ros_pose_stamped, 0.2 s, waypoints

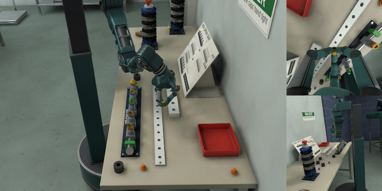R 195 -505 161, 0 -1 -100, -98 22 0, 10, tips 0 -13 152, 12 7 152, -11 7 152. Base. Camera -111 -1436 895, 19 79 -58, 97 -25 -3
pose: {position: {x: 0.1953, y: -0.5050, z: 0.1610}, orientation: {x: 0.625, y: -0.781, z: 0.005, w: 0.004}}
gripper: {position: 0.0099}
thumb: {thumb_x: 0.0000, thumb_y: -0.0131, thumb_z: 0.1521}
index: {index_x: 0.0118, index_y: 0.0068, index_z: 0.1523}
middle: {middle_x: -0.0114, middle_y: 0.0066, middle_z: 0.1523}
base: {forward: 0.0000, left: 0.0000, turn_left: 0.000}

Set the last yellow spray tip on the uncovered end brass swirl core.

pose: {position: {x: 0.1318, y: -0.5270, z: 0.1679}, orientation: {x: 0.599, y: -0.800, z: 0.003, w: 0.006}}
gripper: {position: 0.0000}
thumb: {thumb_x: 0.0000, thumb_y: -0.0030, thumb_z: 0.1473}
index: {index_x: -0.0019, index_y: -0.0010, index_z: 0.1437}
middle: {middle_x: 0.0021, middle_y: -0.0014, middle_z: 0.1439}
